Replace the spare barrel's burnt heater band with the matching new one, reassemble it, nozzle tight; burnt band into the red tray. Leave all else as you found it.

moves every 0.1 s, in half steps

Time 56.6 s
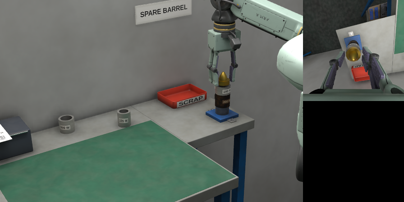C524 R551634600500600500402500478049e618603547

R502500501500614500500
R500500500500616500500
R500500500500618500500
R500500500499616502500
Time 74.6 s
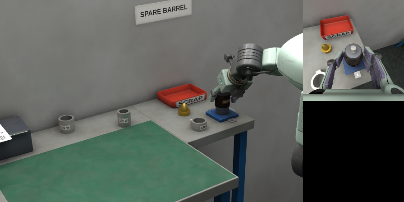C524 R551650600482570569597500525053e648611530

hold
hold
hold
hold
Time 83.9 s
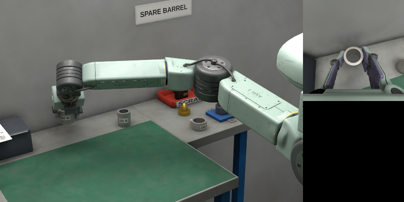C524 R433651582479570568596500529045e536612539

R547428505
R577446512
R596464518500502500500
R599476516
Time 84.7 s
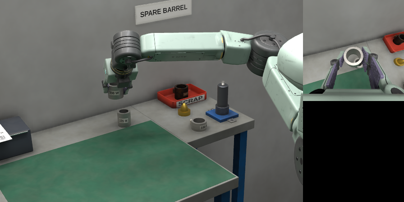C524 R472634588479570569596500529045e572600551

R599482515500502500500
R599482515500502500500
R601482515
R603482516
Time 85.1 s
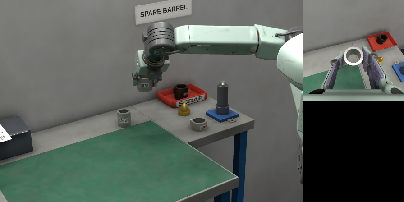C524 R494630591480569569596500528045e594598551

R603482516498502499500
R599484515
R599484515500502500500
R601482515
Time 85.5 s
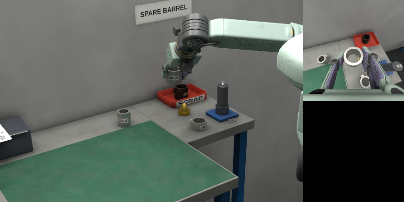C524 R516626594480570569596500527045e615599547

R603482516500502500500
R601486515
R603492516
R599496516500502500500
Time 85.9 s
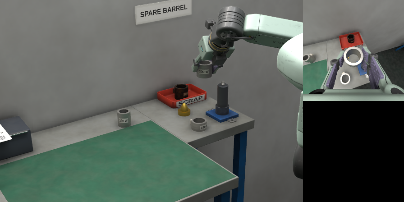C524 R539624598481570569596501526045e635603538

R585504513
R569512509
R538522506
R516526504
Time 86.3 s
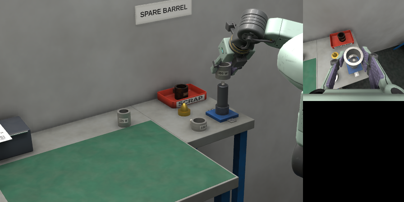C524 R551627600481570569597501526045e646608531

R504518501
hold
hold
R498500499
R498502499
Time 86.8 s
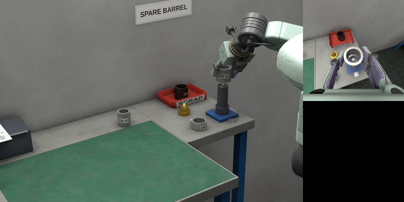C524 R551629600481570569597500526045e647609531

R499510502
R499520502
R499524502
R500522500
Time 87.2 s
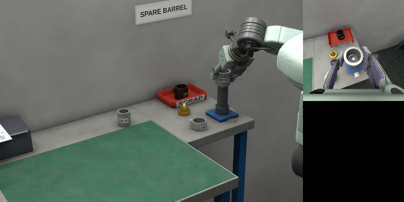C524 R551632600481570569597500526045e647611532

R500520500
R500526500
R500540500
R500556500
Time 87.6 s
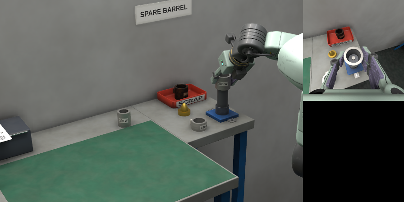C524 R551636600481568571597500526045e648613531

R500566500
R500564500
R500556500
R500546500
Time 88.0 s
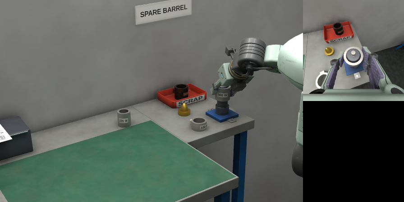C524 R551645600481568571597501526045e649618532

R500540500
R500538500
hold
R500522500
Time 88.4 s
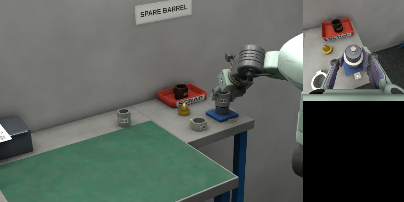C524 R551649600481568571597501526045e649620532

hold
hold
R500520500
R500524500
R500526500
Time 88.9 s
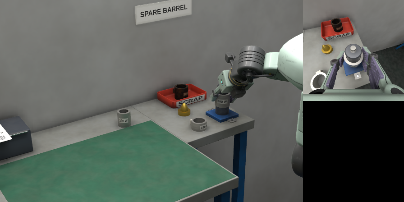C524 R551650600481568571597501526045e649621532

R500526500
R500526500
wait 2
R500530500
R500532500
R500534500
hold
R500534500494500498500
hold
R500532500
R500518500
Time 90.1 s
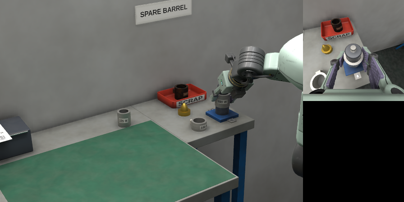C524 R551650600481568571597500526045e649621532

R500506500494500498512
R500504500
hold
hold
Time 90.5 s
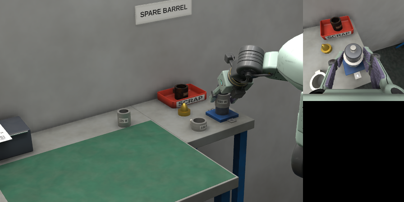C524 R551650600481569570597500526056e649620532

R499498497500500500517
R504494484
R508488467e513482483
R513480443e521476474
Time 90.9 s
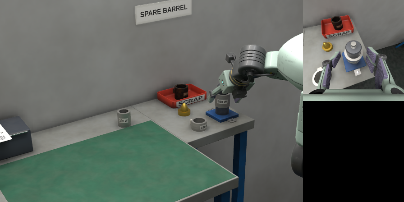C524 R552649598481569570597500526072e650619530

R510476424498498499500e521480474
R477482427496490499500e499486497
R440496438496482499500
R419512454494480498500
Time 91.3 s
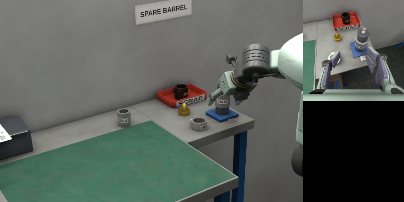C524 R547645581477570567595500532073e650615529

R420518467494480498500
R440520479496484499500
R460518487498490499500
R481510495
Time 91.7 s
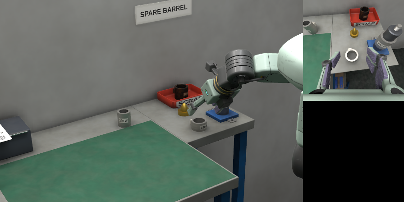C524 R534649576471573562590499543073e642615537

hold
hold
R499512504
R495524507500498500487
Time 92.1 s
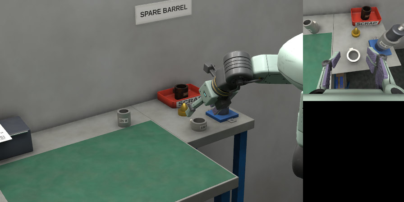C524 R533651576471573562590500543073e641616538

R493532512
R492536514499500502500
R493532512
R496524509
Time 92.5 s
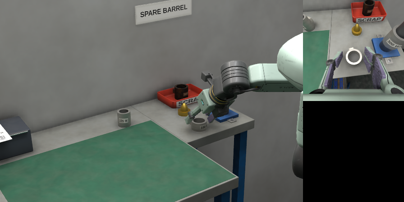C524 R531658579470573562590500544060e640620539

R499514504
hold
hold
R500500500500500500476
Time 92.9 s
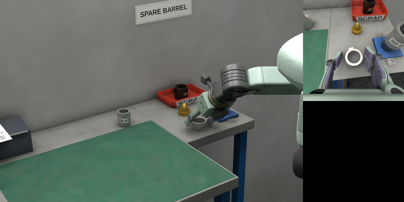C524 R531659579470573562590501544060e640621539

hold
hold
hold
hold
